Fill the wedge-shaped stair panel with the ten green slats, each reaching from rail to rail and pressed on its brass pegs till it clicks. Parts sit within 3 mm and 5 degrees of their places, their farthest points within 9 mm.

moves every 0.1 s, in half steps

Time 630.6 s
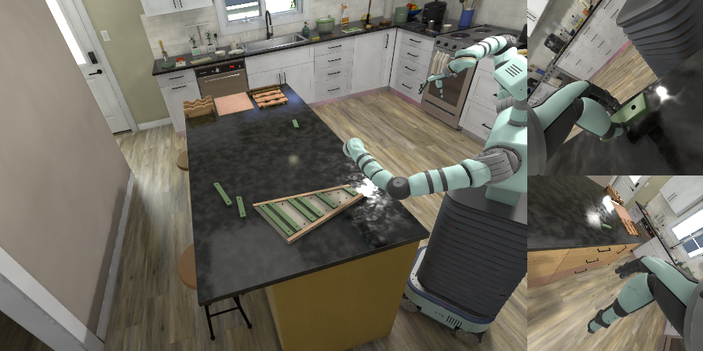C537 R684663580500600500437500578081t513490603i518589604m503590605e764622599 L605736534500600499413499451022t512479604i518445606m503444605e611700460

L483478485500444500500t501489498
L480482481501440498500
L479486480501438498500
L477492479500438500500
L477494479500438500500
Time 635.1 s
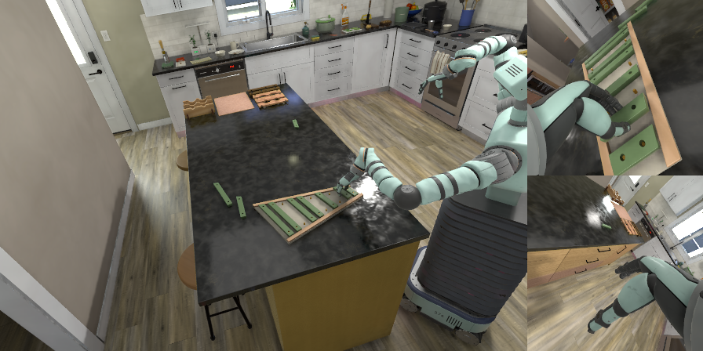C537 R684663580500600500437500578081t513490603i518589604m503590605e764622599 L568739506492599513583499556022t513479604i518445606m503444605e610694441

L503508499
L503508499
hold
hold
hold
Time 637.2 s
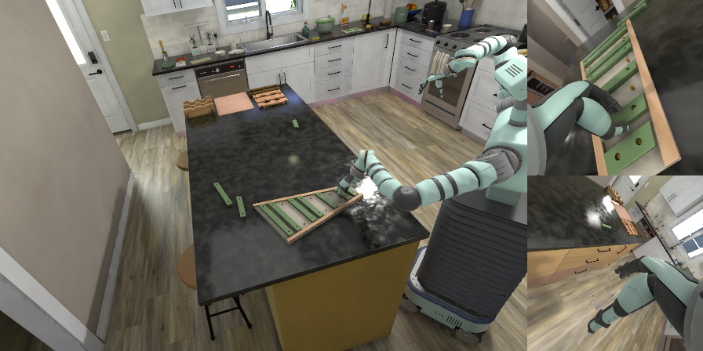C537 R684663580500600500437500578081t513490603i518589604m503590605e764622599 L568742506492599513583499556020t513478604i517447605m504446605e611695441

Lt503470488i500520492m500509496
L503494499t501489497i500507498m500503499
L503496499t500501500i500499500m500499500
Lt500501500i499499500m500499500
Lt500501500i500498500m500498500
L502494501t500501500i500498500m500498500
L502490501t500505500i500495500m500494500
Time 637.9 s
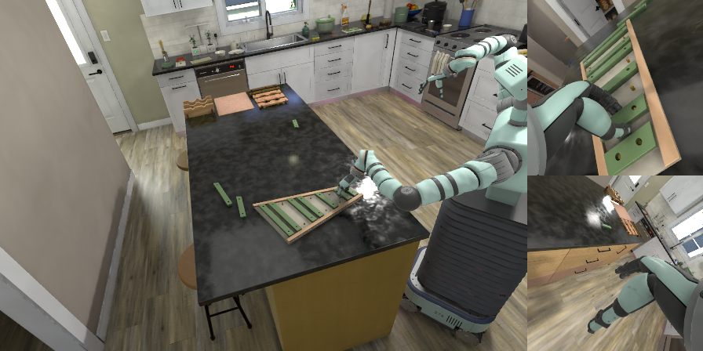C537 R684663580500600500437500578081t513490603i518589604m503590605e764622599 L568741506492599513583499556025t512481605i517444605m504443605e611695441

L503482499t500510499i500490500m500489500
L503474499t500507500m500492500
L503464499498500499500i501494500
L503456499496500498500t501500500
L502444501491500495500t500499500
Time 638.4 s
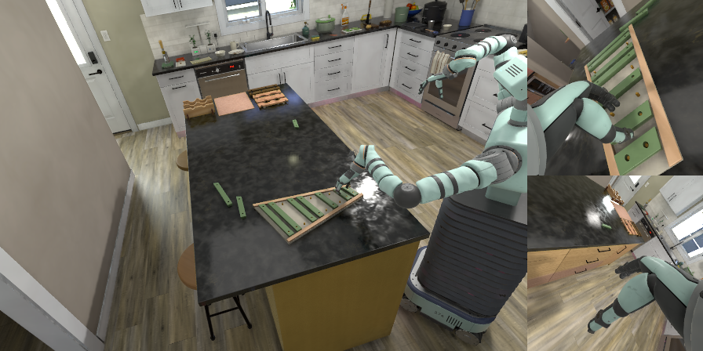C537 R684663580500600500437500578081t513490603i518589604m503590605e764622599 L568734506493599512583499556043t512489605i518434605m504434605e610691441

L501434503488500494500
L501432503487500491500
L502434501488500492500
L503442499491500495500e495448520
L503452499495500497500e497450510
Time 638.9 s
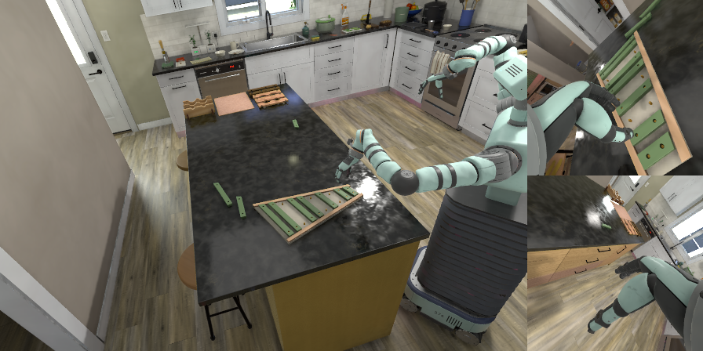C537 R684663580500600500437500578081t513490603i518589604m503590605e764622599 L568717506499600501583500556042t512488604i518434605m504434605e608679447

L501470498496500498500e499472506
hold
hold
hold
B502500498
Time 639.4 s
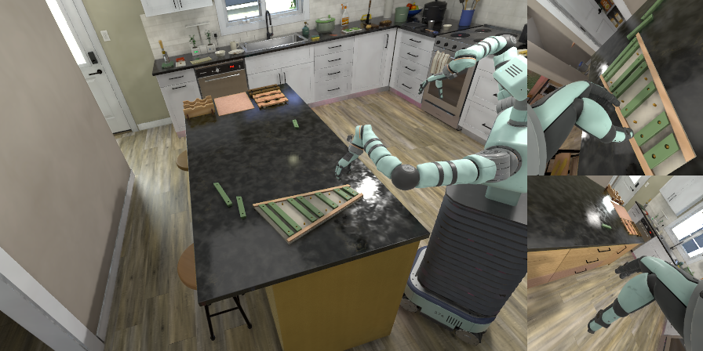C537 R684663580500600500437500578081t513490603i518589604m503590605e764622599 L568714506500600500583500556042t512488604i518434605m504434605e608675447

B508500490
B516499480
B524498469
B532497460
B539496451
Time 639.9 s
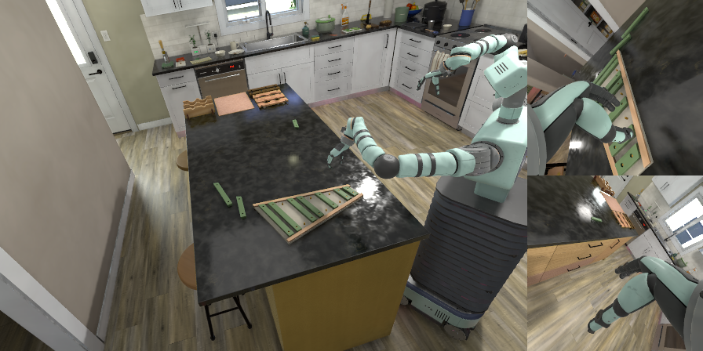C537 R685663593500600500446500584081t513490603i518589604m503590605e766622603 L562714532500600500589500546042t512488604i518434605m504434605e597675466

B545495443
B551495435
B555494430
B559493425
B561493422
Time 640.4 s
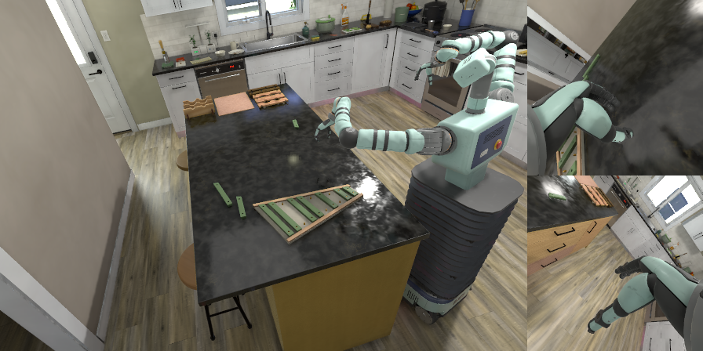C537 R694663624500600500470500595081t513490603i518589604m503590605e775622612 L559714598500600500598500522042t512488604i518434605m504434605e577675522

B562493421
B561492422
B560492423
B558493426
B555494431
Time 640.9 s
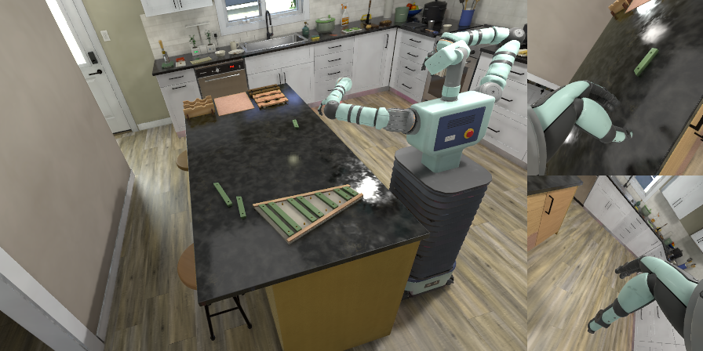C537 R714663655500600500499500600081t513490603i518589604m503590605e789622620 L577714669500600500600500493042t512488604i518434605m504434605e572675592

B550495437
B544495444
B538496451
B531497460
B523498470
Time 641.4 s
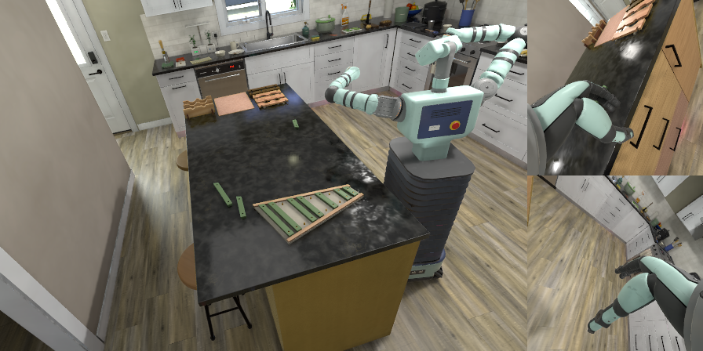C537 R732663672499600500517500598081t513490603i518589604m503590605e799622623 L600714711500600500597500474042t512488604i518434605m504434605e581675639

B515499481
B507500492
hold
hold
hold
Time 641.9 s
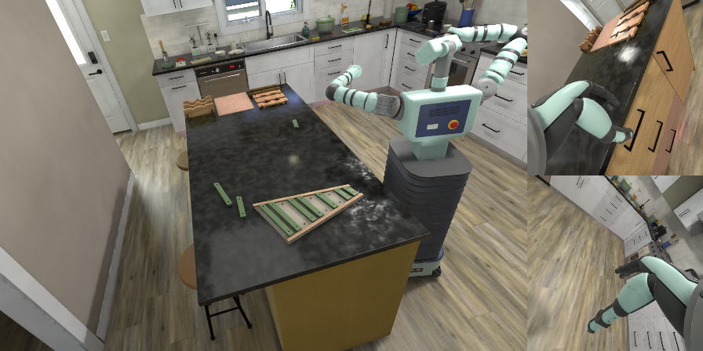C537 R734662672500600500520500598081t513490603i518589604m503590605e800622623 L603714715500600500596500472042t512488604i518434605m504434605e583675647

hold
hold
hold
hold
hold
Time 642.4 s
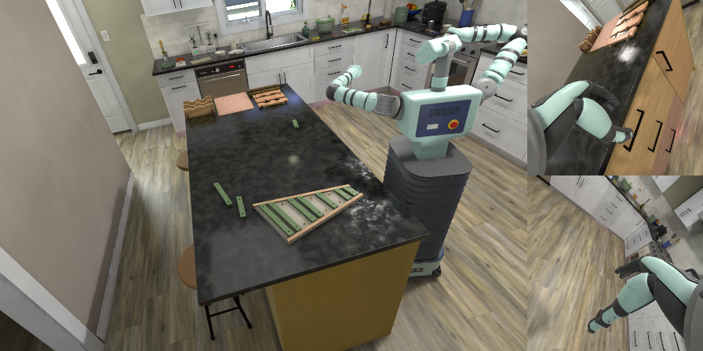C537 R734663673500600500520500598081t513490603i518589604m503590605e800622624 L603714716500600500596500472042t512488604i518434605m504434605e583675648

L479500489500498500500e491496491
L454508484502496501500e478492478
L434514480501492503500
L422516476500488504500
L414516475500486504500
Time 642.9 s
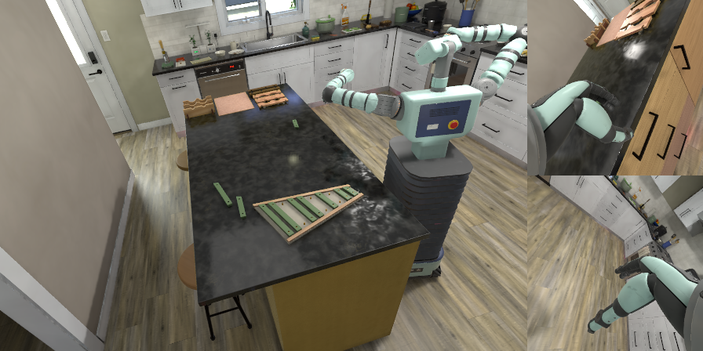C537 R734663673500600500520500598081t513490603i518589604m503590605e800622624 L587718711498600500598502479042t512488604i518434605m504434605e577674641

L409520472502486505500
L407520471502486505500
L409518472500486504500e479512467
L409518472500486504500e480514468
L409518472502486505500
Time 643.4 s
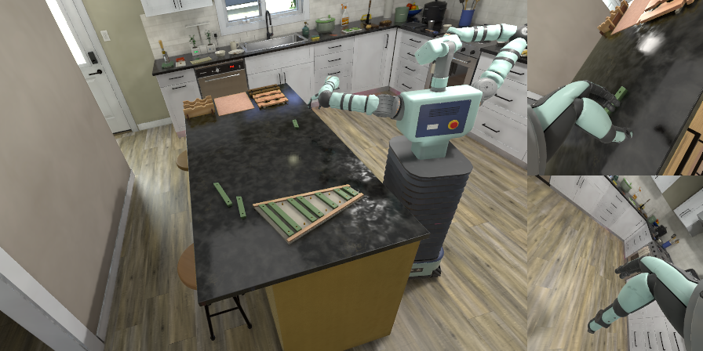C537 R734663673500600500520500598081t513490603i518589604m503590605e800622624 L561724704494600500599506492042t512488604i518434605m504434605e570676630

L409520472502486505500
L411518473502486505500
L413518472500486504500
L419516475499486506500
L429512477502488505500
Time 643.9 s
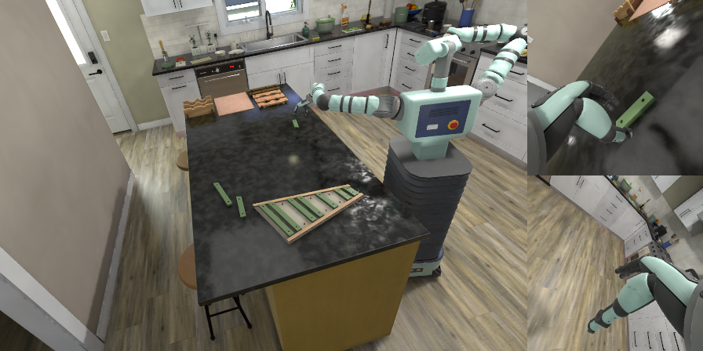C537 R734663673500600500520500598081t513490603i518589604m503590605e800622624 L537730697490599499599510505042t512488604i518434605m504434605e567678625

L440512481500490504500
L454508486
L466504487501498503500
L484500492
L497496496
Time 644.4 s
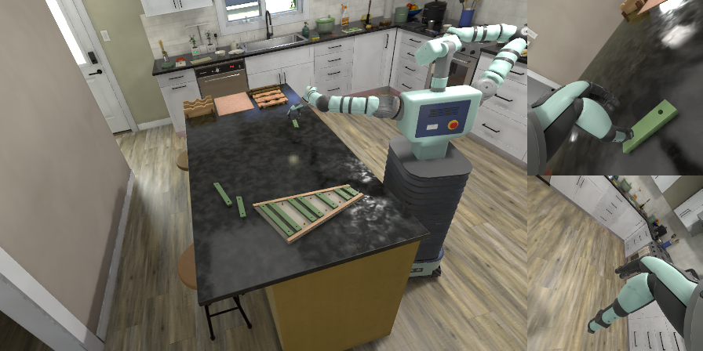C537 R734663673500600500520500598081t513490603i518589604m503590605e800622624 L527732695488599499599512509042t512488604i518434605m504434605e566679623

hold
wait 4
L503494499
hold
hold
hold
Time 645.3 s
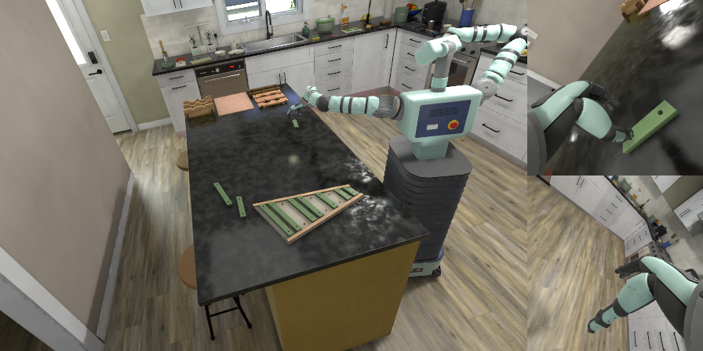C537 R734663673500600500520500598081t513490603i518589604m503590605e800622624 L527732695488599499599512509042t512488604i518434605m504434605e567679624

L504514497
L505530498
L503532499
L501524498
L502512496500498500500
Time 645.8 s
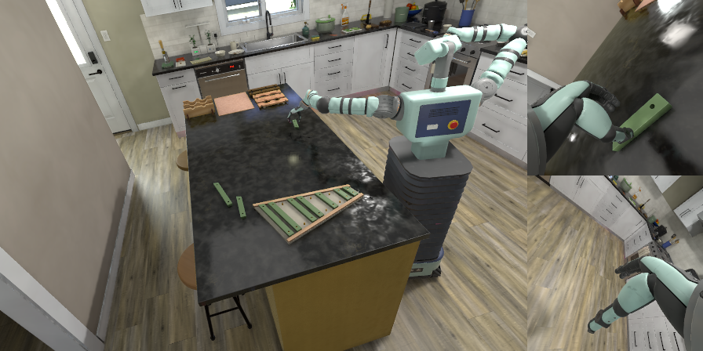C537 R734663673500600500520500598081t513490603i518589604m503590605e800622624 L527739695488599499599512509042t512488604i518434605m504434605e567682624

hold
L504496497500500500500
hold
L502496501
L508498511500502500500
L513500518500504500500
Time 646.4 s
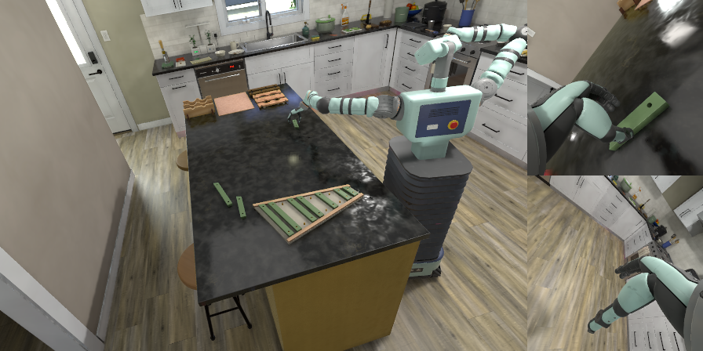C537 R734663673500600500520500598081t513490603i518589604m503590605e800622624 L528740696488599499599512509042t512488604i518434605m504434605e568683626

L511504514
L504506504
L503508499
L502512496
L502510496
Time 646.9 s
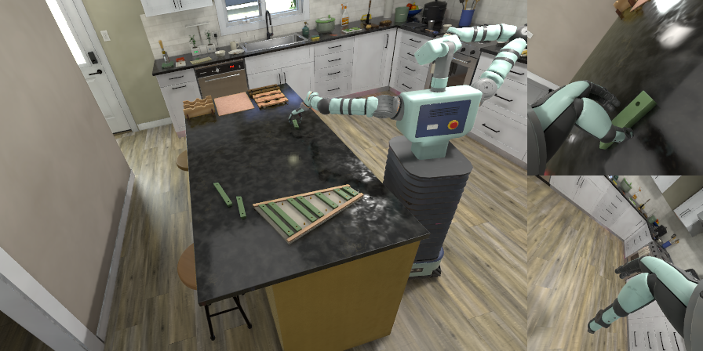C537 R734663673500600500520500598081t513490603i518589604m503590605e800622624 L529743698488599499599512508042t512488604i518434605m504434605e569685628

L504506497
hold
hold
hold
Lt500495500i500505500m499505500
hold
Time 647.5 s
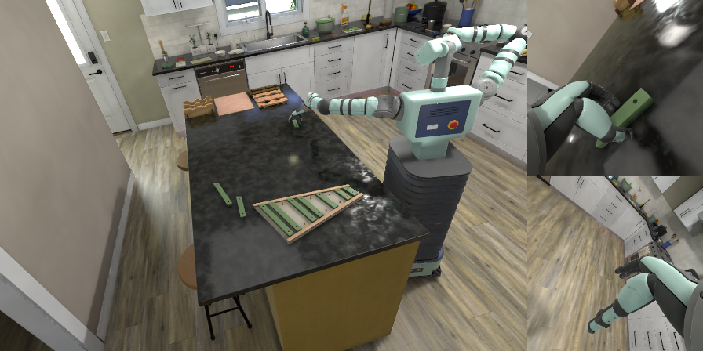C537 R734663673500600500520500598081t513490603i518589604m503590605e800622624 L529744698488599499599512508040t512487604i518434605m504435605e569686628

Lt500495500i500505500m500505500
L501496498t500496500i500505500m500505500
Lt500496500i500506500m500505500
Lt500496500i500505500m500505500
Lt500496500i500506500m500505500
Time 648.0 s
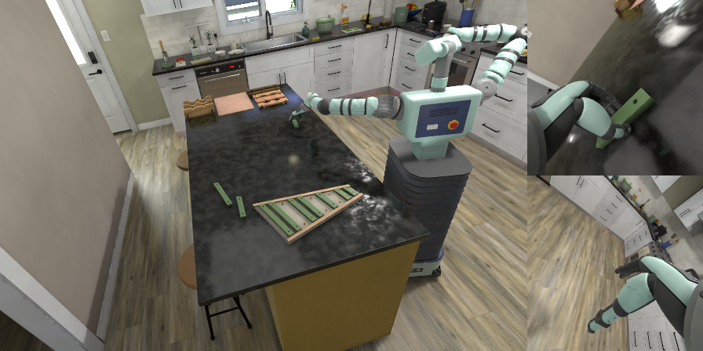C537 R734663673500600500520500598081t513490603i518589604m503590605e800622624 L529744698488599499599512508025t513481605i518443606m503443605e569686628

Lt500495500i500506500m500505500
Lt500498500i500502500m501500500
Lt500494498i500503498m500500499
Lt501489497i500505498m500501499
Lt501488497i499506498m500503499
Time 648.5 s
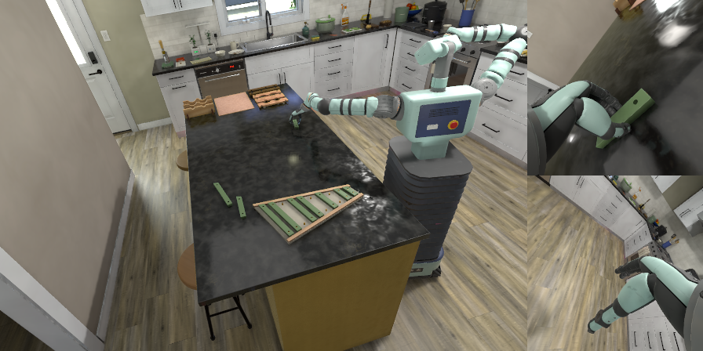C537 R734663673500600500520500598081t513490603i518589604m503590605e800622624 L529744698488599499599512508022t513479604i518445605m503444605e569686628

Li499507498m500504499
Li499508498
hold
hold
hold
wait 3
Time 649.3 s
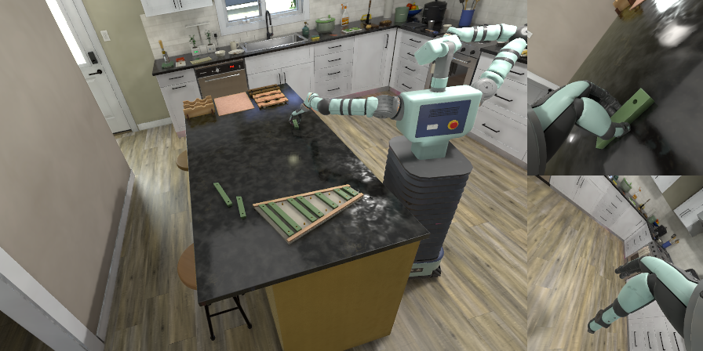C537 R734663673500600500520500598081t513490603i518589604m503590605e800622624 L529744698488599499599512508022t513479604i517445605m503444605e569686628

L502486496
L502468496
L504446497
L504426497
L501414498
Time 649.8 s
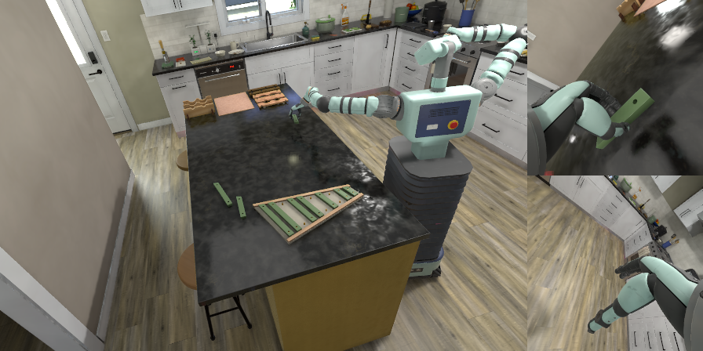C537 R734663673500600500520500598081t513490603i518589604m503590605e800622624 L529732698488599499599512508022t513479604i517445605m503444605e568682626

L503408499
L504414497
L502424496
L501448498
L501474498
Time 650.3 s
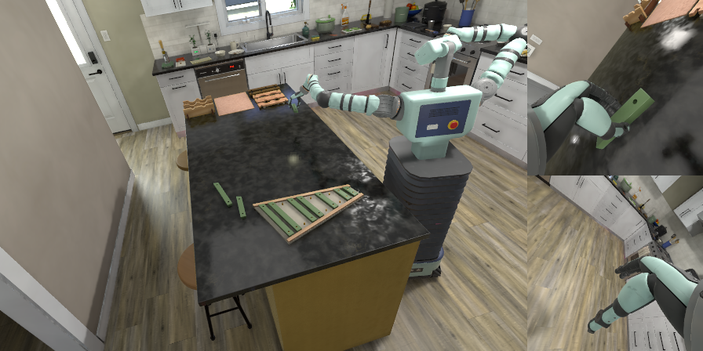C537 R734663673500600500520500598081t513490603i518589604m503590605e800622624 L529714698488599499599512508022t513479604i517445605m503444605e568674625

hold
hold
hold
B497498499
B491496498
B484493496
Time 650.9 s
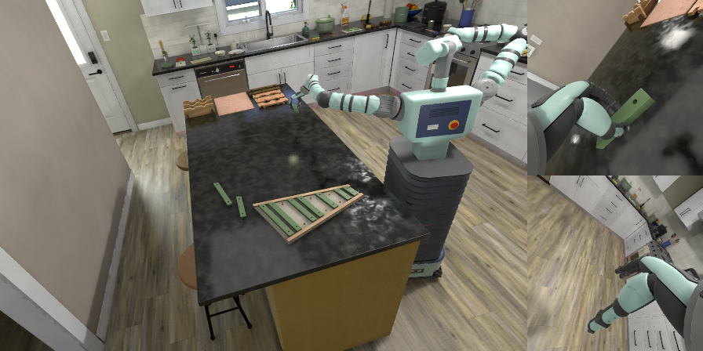C537 R735663672500600500520500598081t513490603i518589604m503590605e801622622 L530715697488599499599512507022t513479604i517445605m503444605e568674624

B478489494
B471486493
B465484492
B460481490
R501498498 B456479489
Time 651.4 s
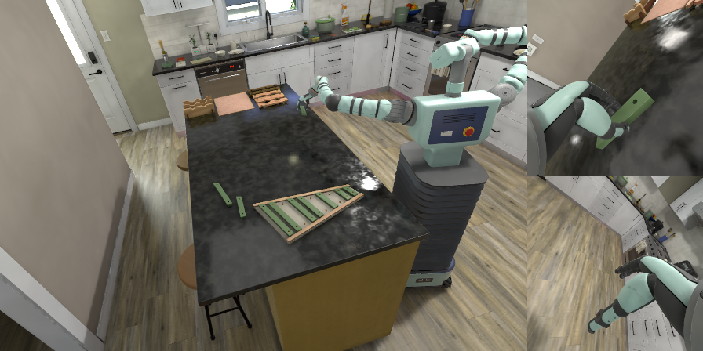C537 R747663651500600500523500597081t513490603i518589604m503590605e810622601 L543714683488599499599512504022t513479604i517445605m503444605e578674611

B451477488
B447475487
B443473486
B440472485
B438471485
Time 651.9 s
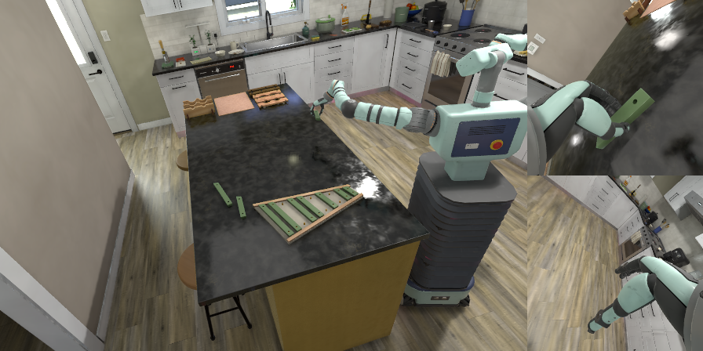C537 R765663617500600500528500596081t513490603i518589604m503590605e825622566 L563714660488599500599512499022t513479604i517445605m503444605e593674587

B437470485
B436470484
B435470484
B435470484
B437471484
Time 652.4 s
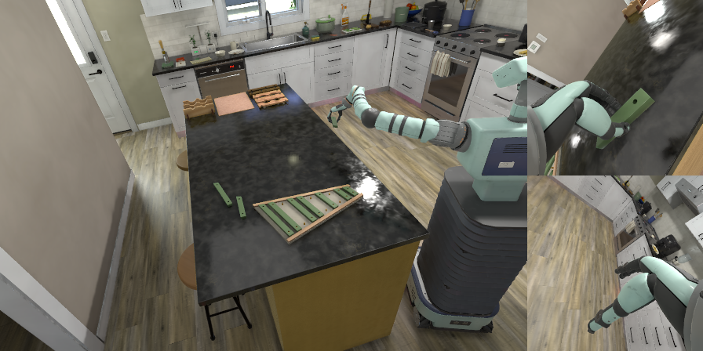C537 R783663577500600500534500594081t513490603i518589604m503590605e840622523 L584714632488599501599512493022t513479604i517445605m503444605e610674558

B439472485
B441473486
B444474486
B448475487
B453477488
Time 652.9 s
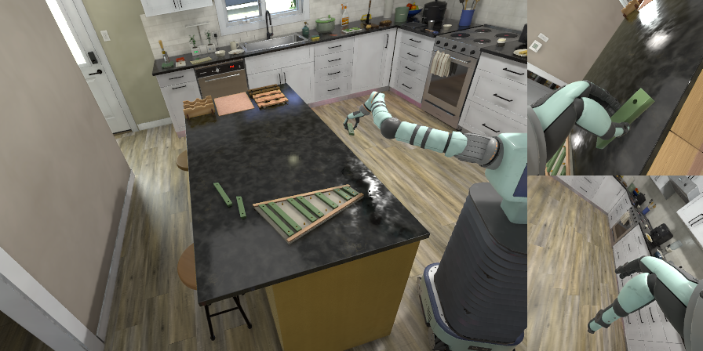C537 R797663541500600500539500592081t513490603i518589604m503590605e851622483 L601714607488599501599512488022t513479604i517445605m503444605e623674531

B457480490
B462482491
B468485492
B474488493
B480490495
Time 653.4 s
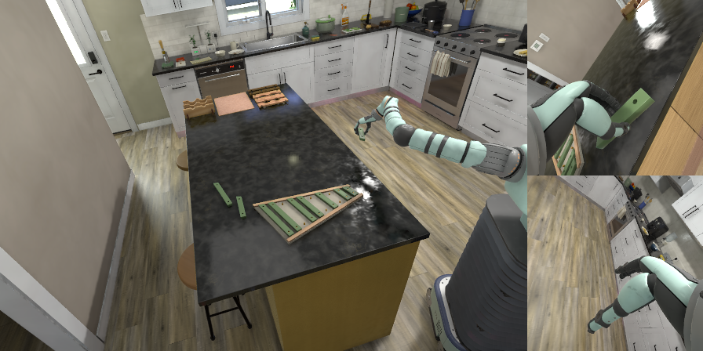C537 R804663519500600500542500591081t513490603i518589604m503590605e857622458 L610714591488599502598512485022t513479604i517445605m503444605e631674514

B486493497
B493497498
B496500499
B491502498
B480505496
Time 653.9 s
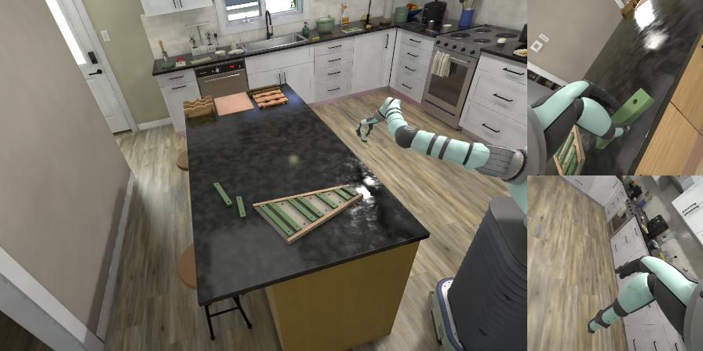C537 R805664516499600499543501590081t513490603i518589604m503590605e857622451 L612715589488599501598512484022t513479604i517445605m503444605e632674509

B469507493
B460509491
B452511490
B445513488
B441515487
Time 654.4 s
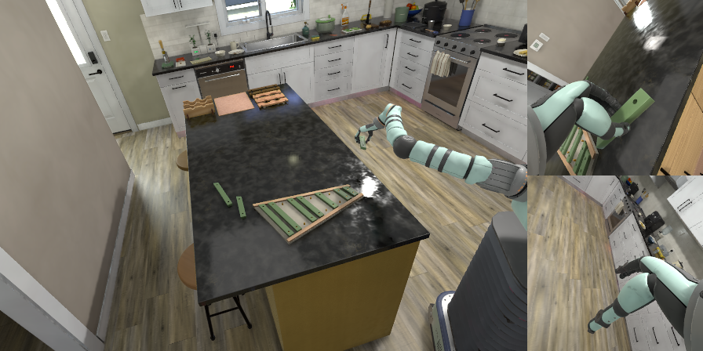C537 R795663488500600500546500589081t513490603i518589604m503590605e847622426 L605713569488599502597512480022t513479604i517445605m503444605e623674491

B438516486
B436516486
B436515486
B438515486
B442514487
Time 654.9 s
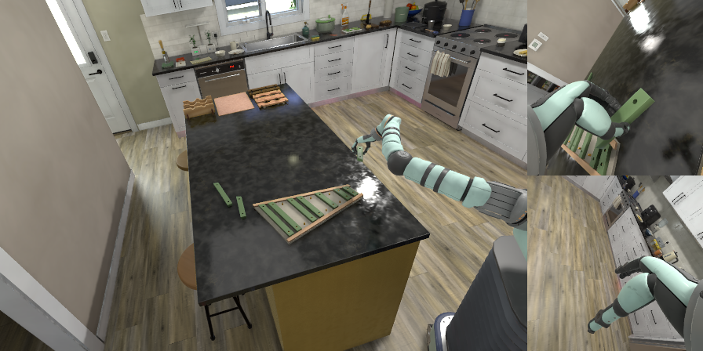C537 R781662454500600500551500586081t513490603i518589604m503590605e829622389 L596714545488599503596512475022t513479604i517445605m503444605e610674466

B448512489
B455510490
B463509492
B472507494
B483504496
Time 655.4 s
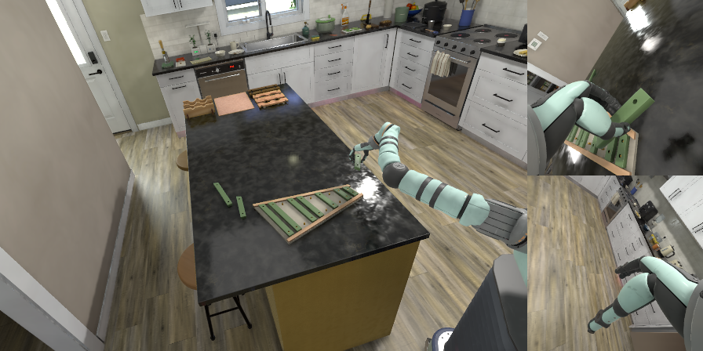C537 R772662434500600501554500584081t513490603i518589604m503590605e817622366 L589714531489599504595512472022t513479604i517445605m503444605e601674450

B493502498
B497503499
B496506499
Lt500490497i500507498 B492510497
B487515496
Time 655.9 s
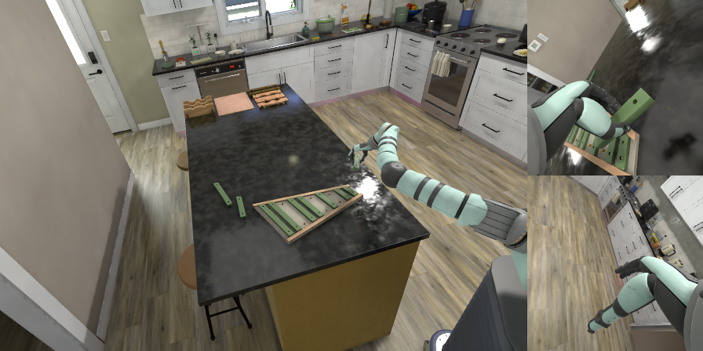C537 R770663433499600500554501584081t513490603i518589604m503590605e813622362 L588714531488599503595512471022t512479604i517445605m503444605e597674449

B483520494
B479525493
B476528492
B473532491
B471536490
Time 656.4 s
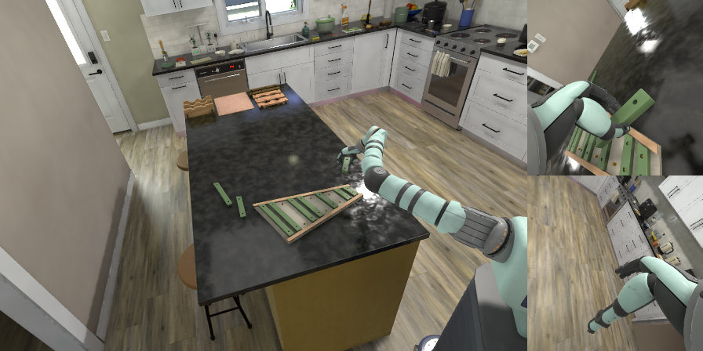C537 R752663424500600500557500582081t513490603i518589604m503590605e795622353 L573714527488599504594512468022t512479604i518445605m503444605e582674445

B468539489
B465542488
B462545487
B460548487
B458550486
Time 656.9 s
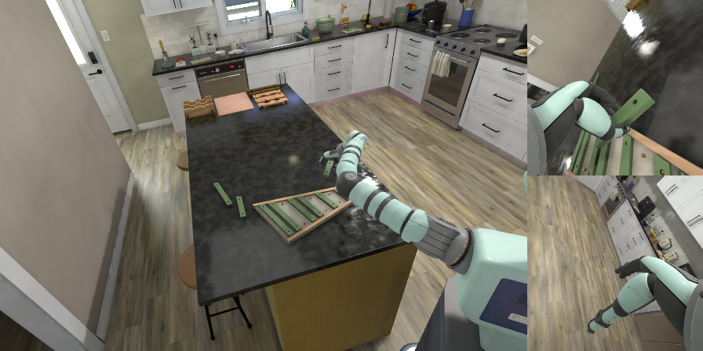C537 R724663411500600500561500580081t513490603i518589604m503590605e766622339 L551714523489599504592512464022t512479604i518445605m503444605e557674441

B457552485
B456554485
B455555485
B454555484
B454556484
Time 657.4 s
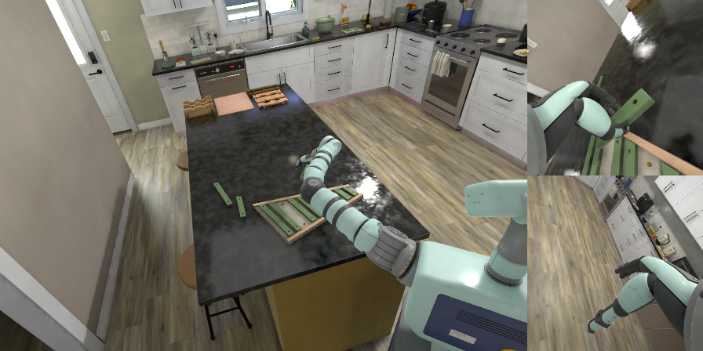C537 R690663398500600500565500576081t513490603i518589604m503590605e728622324 L524714520489599505590512458022t512479604i518445605m503444605e525674438

B454557484
B454556485
B454555485
B455554485
Lt502490498m500504498 B456553485
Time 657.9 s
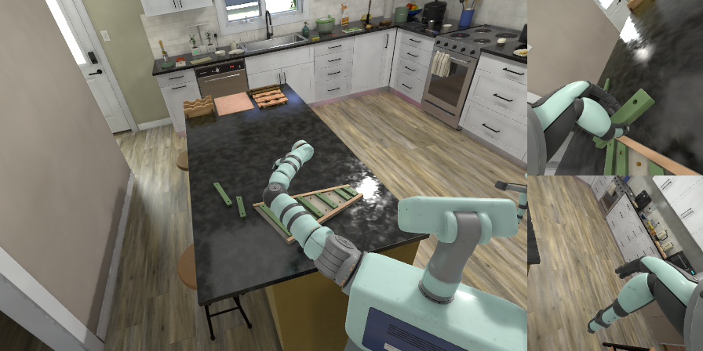C537 R654663387500600500570500572081t513490603i518589604m503590605e688622310 L495714518489599506587512453022t512479604i518445605m503444605e492674437

B458551485
B460549486
B461547487
B463544488
B466540488
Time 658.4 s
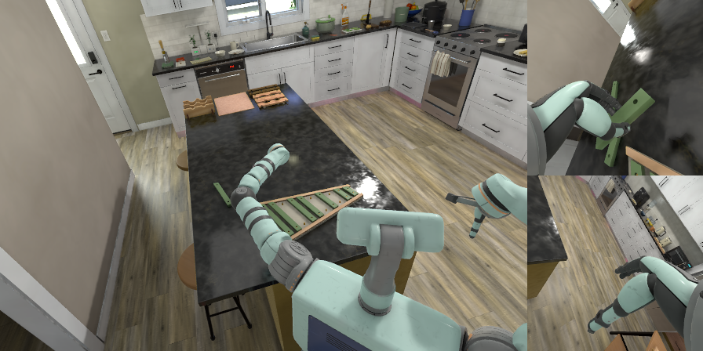C537 R624663379500600500573500568081t513490603i518589604m503590605e652622301 L472714518490599506585512449022t513480604i518445605m503445604e464674437

B469537489
B472534491
B475530492
B478526493
B482522494
